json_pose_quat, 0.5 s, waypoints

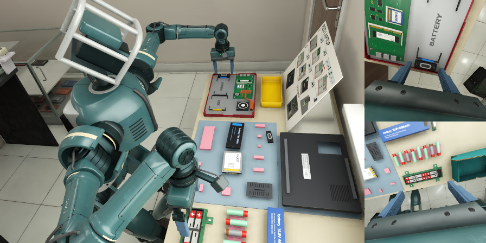R 351 -325 254, -1 0 -100, 0 -100 0, 110. L 317 587 41, 0 0 -100, -100 -1 0, 68. Base. Camera 507 -690 866, -26 71 -66, 97 21 -15
{"right": {"position": [0.351, -0.325, 0.254], "rotation": [0.000, -1.000, 0.001, 0.004], "gripper": 0.110}, "left": {"position": [0.317, 0.587, 0.041], "rotation": [0.001, -0.711, 0.704, 0.000], "gripper": 0.068}, "base": [0.000, 0.000, 0.000]}

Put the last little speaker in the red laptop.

{"left": {"position": [0.350, 0.527, 0.067], "rotation": [-0.001, -0.792, 0.611, -0.003], "gripper": 0.076}}
